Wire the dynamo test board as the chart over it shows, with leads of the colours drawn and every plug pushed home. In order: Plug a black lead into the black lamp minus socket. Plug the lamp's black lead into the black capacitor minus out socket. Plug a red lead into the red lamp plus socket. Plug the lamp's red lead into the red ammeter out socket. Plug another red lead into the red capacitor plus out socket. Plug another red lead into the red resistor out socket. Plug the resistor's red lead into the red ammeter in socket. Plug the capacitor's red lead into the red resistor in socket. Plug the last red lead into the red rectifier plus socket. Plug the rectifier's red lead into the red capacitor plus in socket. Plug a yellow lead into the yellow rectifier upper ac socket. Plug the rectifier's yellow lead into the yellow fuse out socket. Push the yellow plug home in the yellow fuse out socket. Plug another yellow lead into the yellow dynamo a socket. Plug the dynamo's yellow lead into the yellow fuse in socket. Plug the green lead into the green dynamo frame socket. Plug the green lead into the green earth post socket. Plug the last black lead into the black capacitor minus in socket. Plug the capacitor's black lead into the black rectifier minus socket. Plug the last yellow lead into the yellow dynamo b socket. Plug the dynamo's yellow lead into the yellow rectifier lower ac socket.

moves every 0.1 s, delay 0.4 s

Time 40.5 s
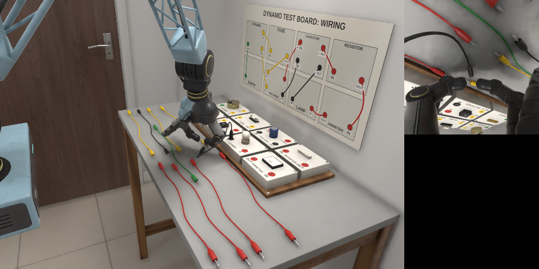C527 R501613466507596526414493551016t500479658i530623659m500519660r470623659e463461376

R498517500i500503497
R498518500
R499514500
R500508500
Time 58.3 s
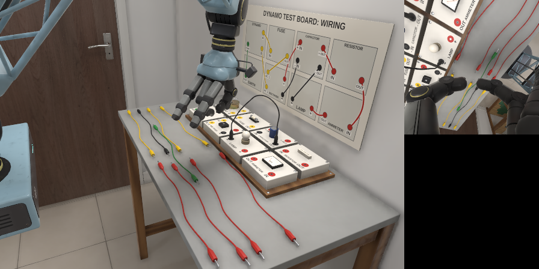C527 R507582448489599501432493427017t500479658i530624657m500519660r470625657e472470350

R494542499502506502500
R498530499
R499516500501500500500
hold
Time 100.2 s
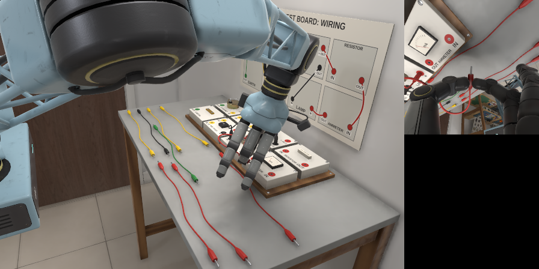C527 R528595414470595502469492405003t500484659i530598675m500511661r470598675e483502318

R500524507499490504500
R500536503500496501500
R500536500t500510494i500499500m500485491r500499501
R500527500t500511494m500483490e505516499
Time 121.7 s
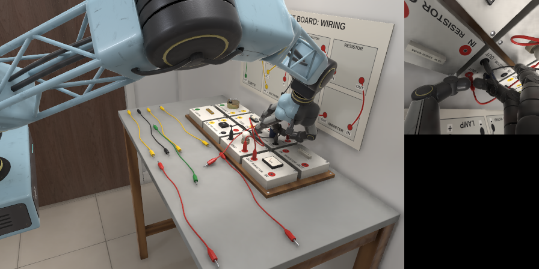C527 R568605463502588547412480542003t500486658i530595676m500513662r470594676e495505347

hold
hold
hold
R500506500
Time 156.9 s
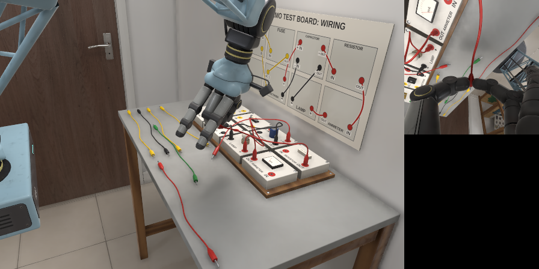C527 R511579426479598508439493421003t500484658i530612667m500511660r470610669e468476326

R516501491487531495500i500495502m500484491r500493504e496485533
R515503492487530496500t500511493i500495503m500484490
R516506492487530498500i500494503r500497501
R516509491487530500500i500494503r500497501
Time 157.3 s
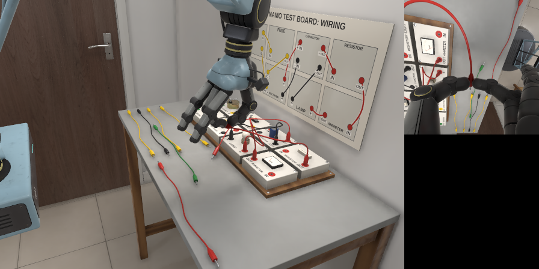C527 R516578422491600500412492454003t500484658i530606671m500511660r470606671e459464336

R516512492487530502500i500496502r500496501
R516513492487530503500i500497501r500496502
R517515492487530504500
R516517492488528505500
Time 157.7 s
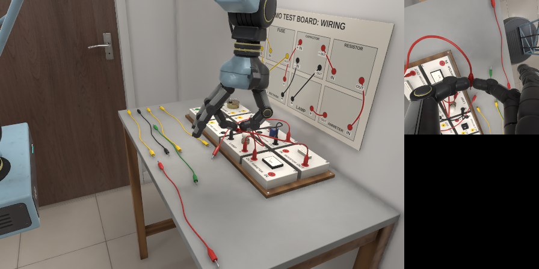C527 R523579418493599485400493500003t500484658i530600674m500511660r470599674e461461349

R512522493491522505500
R508528495495515503500
R504539497497508502500e521525501
R501546499e520526500
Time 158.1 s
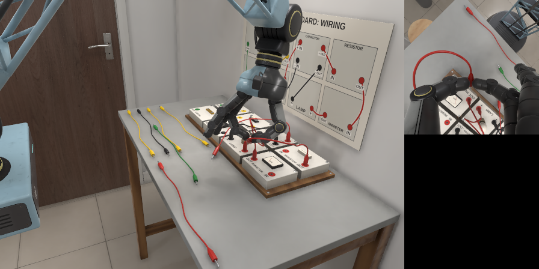C527 R530585414478594473412492546003t500484658i530595676m500511660r470596676e471468360

R500542499
R499529500
R499514501
hold
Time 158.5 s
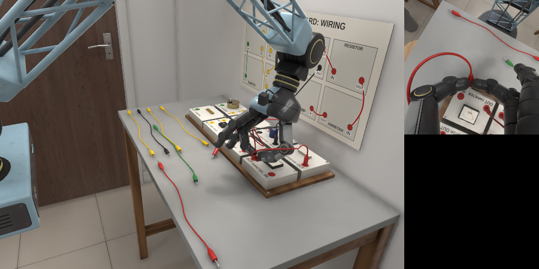C527 R534597412466590472427493568003t500484658i530595676m500511660r470595676e482480364

hold
hold
R504497503501500499500
R506494507
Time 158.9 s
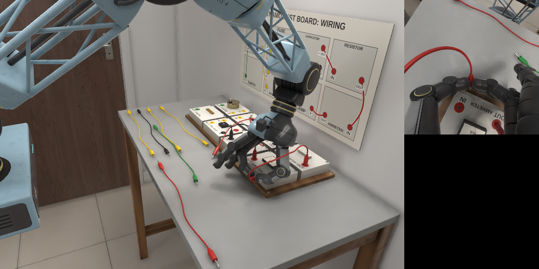C527 R534611412465589471427493568003t500484658i530595676m500511660r470595676e487487364

R506491507501500499500
R505491506502500498500
R506491506503501498500
R506492507503501498500
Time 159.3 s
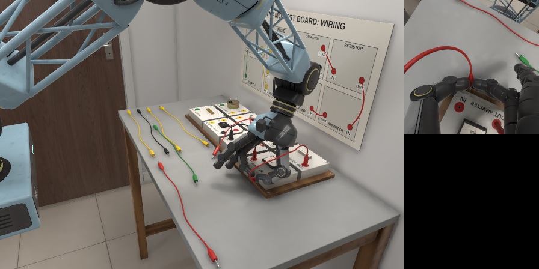C527 R535610412466590472427493567003t500484658i530595676m500511660r470595676e487487364

R506495508502500498500
R506496507502500497500
R505498505502500498500
R503499503502500499500
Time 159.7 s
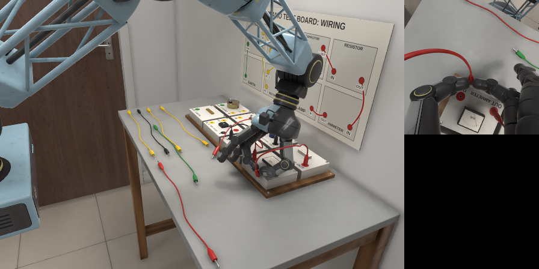C527 R537607415468591475427493568003t500484659i530595676m500511660r470595676e486485364

R502497502
R501493501
R500485500
R500475500
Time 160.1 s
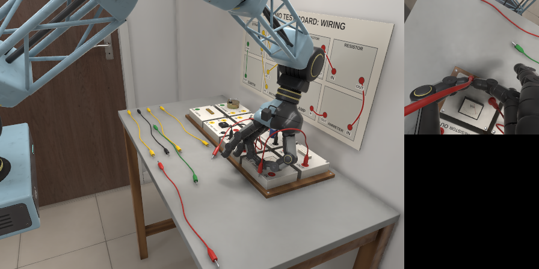C527 R540605418471593477427493568003t500484659i530595676m500511660r470595676e486485365

R500462500
R500454500
R500457500499498500500
R502469501499495500500
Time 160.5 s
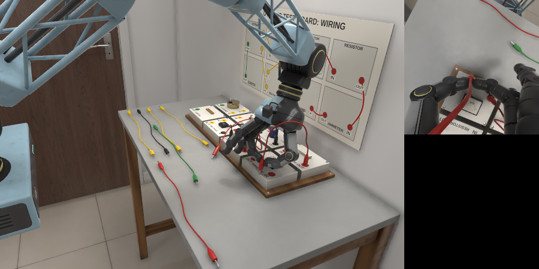C527 R540602419471593478427493568003t500484659i530595676m500511660r470595676e485483364

R504486504499488499500
R507498506499480499500
R509506508498473498500
R511510509498470497500e504505506
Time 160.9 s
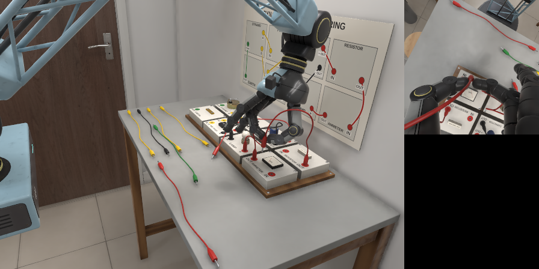C527 R540586419472593478426493567003t500484659i530595676m500511660r470595676e478475364

R509513507499473497500e504504503
R507516505500478498500
R505525504500486498500
R502534502500493499500
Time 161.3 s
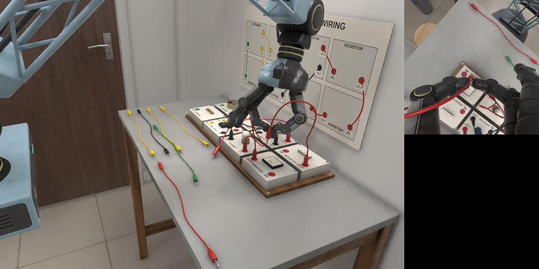C527 R543582421481593470410496544003t500484659i530595676m500511660r470595676e478475367

R501533501
R500526500
R499514500
hold
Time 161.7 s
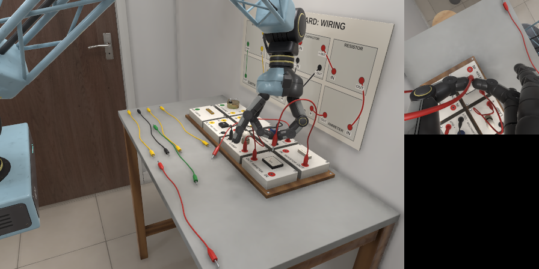C527 R547589423495593465401499512003t500484659i530595676m500511660r470595676e480477368

hold
hold
hold
R498501492502499496500
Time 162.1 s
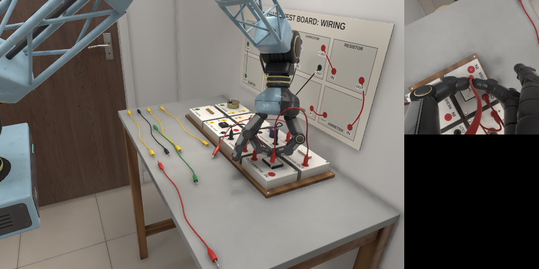C527 R547600424495593465401499510003t500484659i530595676m500511660r470595676e484482369

R496503485503499493500
R496502487
R500503496
R501504501500500500500
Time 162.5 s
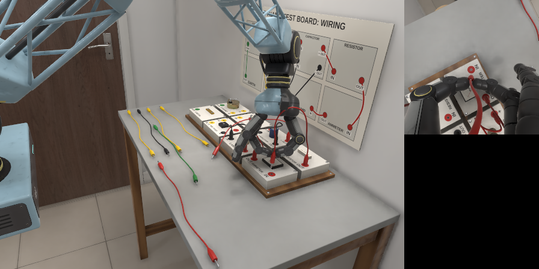C527 R547600424496593465401499510003t500484659i530595676m500511660r470595676e484482369

R500503500
R500502500
R501503501
R500504501
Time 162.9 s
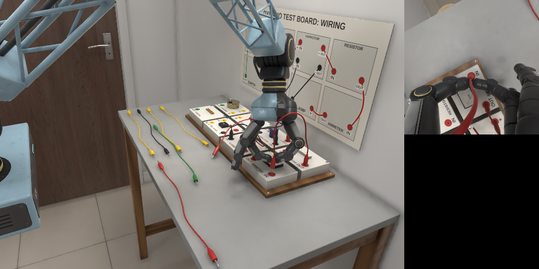C527 R546602419502594467401505509003t500484659i530595676m500511660r470595676e481478365

R499503500
hold
R500501500
hold
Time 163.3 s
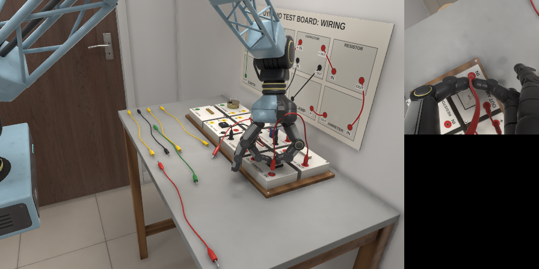C527 R546603419502594467401505510003t500484659i530595676m500511660r470595676e481479366

hold
R500503500501500501500t500513492m500480488
R500505500501500503500t500517489m500474482
R500506500501500508500t500518488m500473481
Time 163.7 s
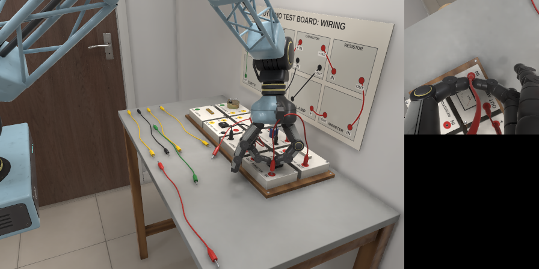C527 R546604419502594467401505510003t500484658i530595676m500511660r470595676e481479366

R500507500501500513500
R501506500501500511500m500472480
R500505500
hold
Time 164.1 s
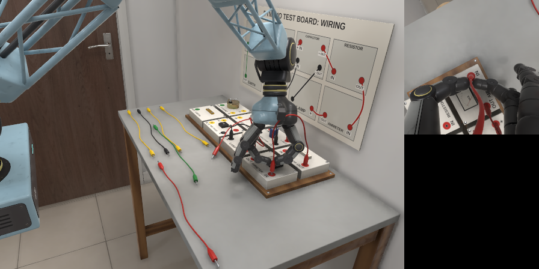C527 R546605420499595468400502510003t500484658i530595676m500511661r470595676e482480365

R499505500500500501500
hold
hold
Rt500520487m500468474
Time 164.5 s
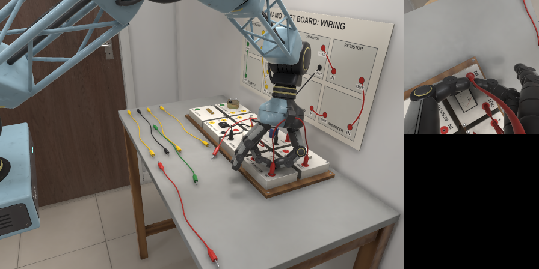C527 R546606420488594469401491510003t500485658i530595676m500512661r470595676e487486365

Rt500523484m500464469
Rm500463468
Ri500499500
R498505500
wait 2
R499507500
R500510500
